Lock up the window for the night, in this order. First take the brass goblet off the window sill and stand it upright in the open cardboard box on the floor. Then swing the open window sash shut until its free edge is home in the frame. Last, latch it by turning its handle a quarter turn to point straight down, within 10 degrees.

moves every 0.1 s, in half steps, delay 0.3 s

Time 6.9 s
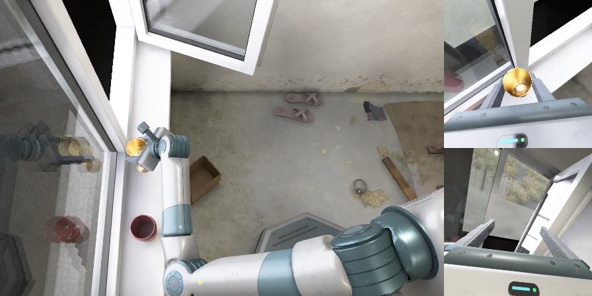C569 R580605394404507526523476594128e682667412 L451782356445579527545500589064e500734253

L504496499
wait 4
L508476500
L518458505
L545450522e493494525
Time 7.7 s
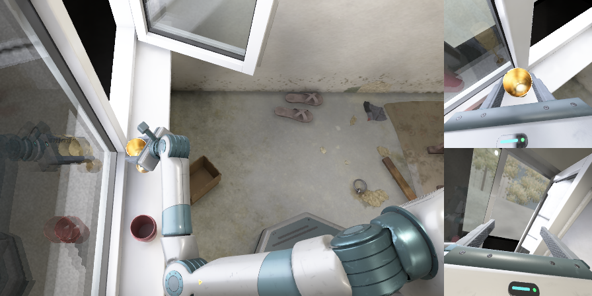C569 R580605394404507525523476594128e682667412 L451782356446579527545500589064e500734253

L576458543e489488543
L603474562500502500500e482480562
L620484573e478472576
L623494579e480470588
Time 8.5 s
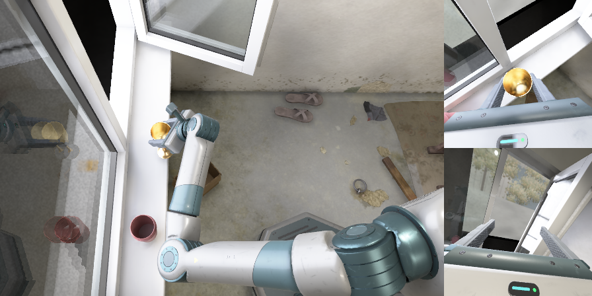C569 R580605394404507526523476594128e682667412 L477775372446579528546500589064e496729269

L579544591502502499500e523490606
L564544570502506499500e521492581
L552538546500508500500e515494554
L533524523e510496531
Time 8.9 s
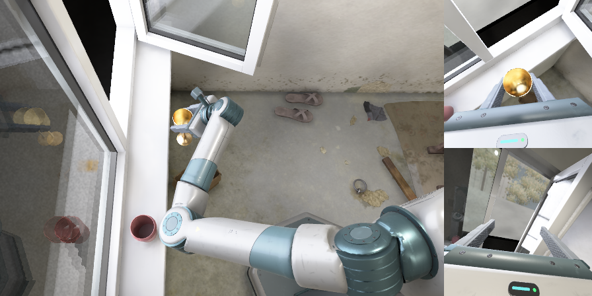C569 R580605394404507526523476594128e682667412 L491781387446579528546500589064e497727287

L519510509500504500500
hold
L504498499
hold
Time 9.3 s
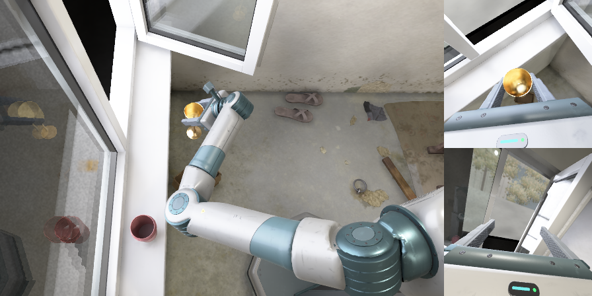C569 R580605394404507526523476594128e682667412 L496785392447579530549500587064e499726293

hold
hold
hold
L501496497
L501496496
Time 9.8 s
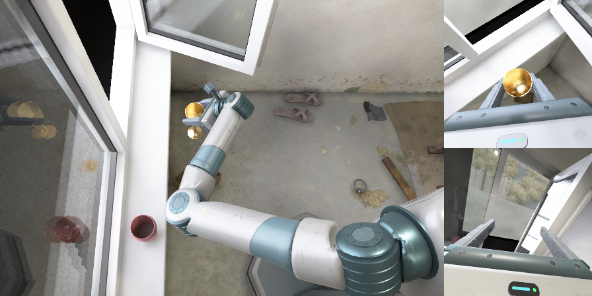C569 R580605394404507526523476594128e682667412 L496786392447579530549500587064e499726293

hold
L501496497
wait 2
R503500497 L502498499
R503506497e500514500 L502506499e501508504
R503518497e500526500 L501516497e501520504
R504532499e500540500 L503530497e501534504
R504544499e502552499 L501542497e501546502
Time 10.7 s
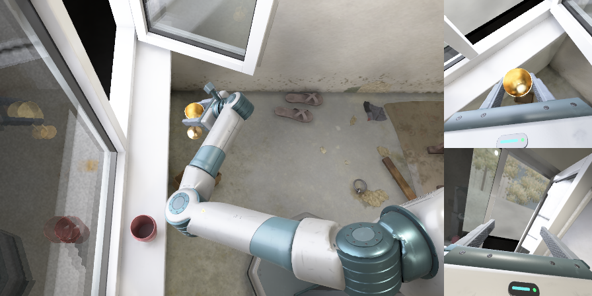C569 R580605394404507525523476594128e682667412 L496786392447579530549500587064e499726293

R504556499e502564499 L502554499e503554503
R503564497e504570499 L502562499e505560503
R503562497e502568499 L504560499e503558503
R503558497e502564499 L503556497e503558503
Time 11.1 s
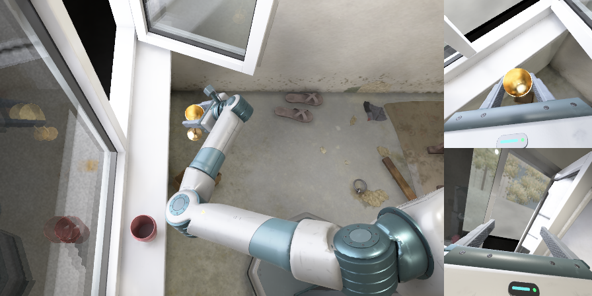C569 R580612394404507525523476594128e682674412 L496792392447579530549500587064e499732293

R503554497e500562500 L501552497e501556504
R503554497e500562500 L501552497e501556504
R503556497e500564500 L502554499e501558504
R504556499e500564500 L502554499e501558504
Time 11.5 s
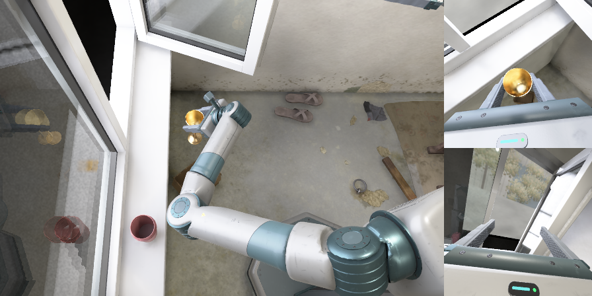C569 R580622394404507526523476594128e682684412 L496802392447579530549500587064e500742293

R504554499e500562500 L502552499e501558504
R504554499e500562500 L502554499e501558504
R503556497e500562500 L502554499e501558504
R503558497e502564499 L501556497e503560503
